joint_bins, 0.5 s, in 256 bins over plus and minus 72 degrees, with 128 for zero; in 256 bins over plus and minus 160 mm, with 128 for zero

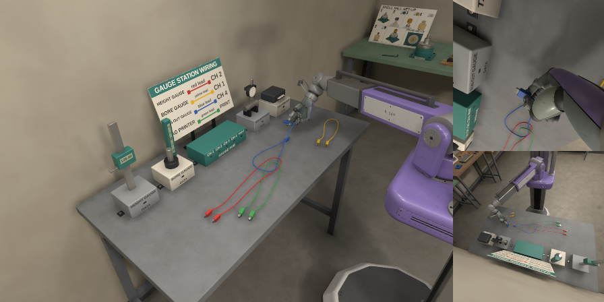R joints 30 80 199 40 -90 71, 696 -177 934, 27 94 -21, -2 -22 -98, 1, tips 19 54 114, 21 75 124, 3 66 125, -8 25 74, -19 28 73. Torso joints 700. Base. Camera 24 987 1720, 56 -59 -58, -76 -65 -6

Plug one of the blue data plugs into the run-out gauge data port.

123 125 133 135 145 126 1 128 128 128 128 128 128 128 128 128 128 128 128 128 128 128 128 128 128 128
